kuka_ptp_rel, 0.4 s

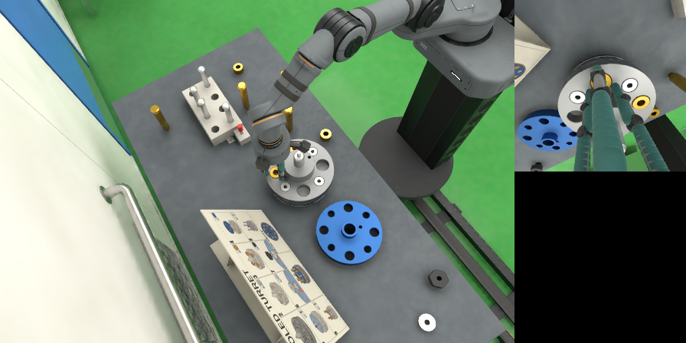R joints 21 -30 65 60 -18 65 -17, 687 14 89, 0 0 -100, 13 -99 0, 39. Torso joints 819. Base. Camera 877 463 1122, -12 -42 -90, -86 49 -11

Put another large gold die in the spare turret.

PTP_REL {A1 -0.04, A2 0.11, A3 -0.92, A4 0.23, A5 -0.24, A6 0.81, A7 -0.28}
GRIP(51.7)
